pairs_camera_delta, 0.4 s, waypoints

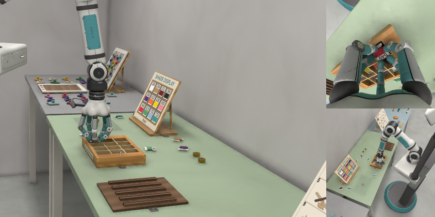R -254 109 1698, -5 97 22, 93 -3 35, 33, tips 0 -25 145, 23 -8 146, 14 20 145, -14 20 145, -22 -7 146. Base. Camera 1394, 6 -98 -21

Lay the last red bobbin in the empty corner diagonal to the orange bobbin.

position x=+0 y=+0 z=+0 grip=+2 thumb thumb_x=+0 thumb_y=-1 thumb_z=+0 index index_x=+1 index_y=+0 index_z=+0 middle middle_x=+1 middle_y=+1 middle_z=+0 ring ring_x=-1 ring_y=+1 ring_z=+0 little little_x=-1 little_y=+0 little_z=+0 | base forward=+0 left=+0 turn_left=+0.0
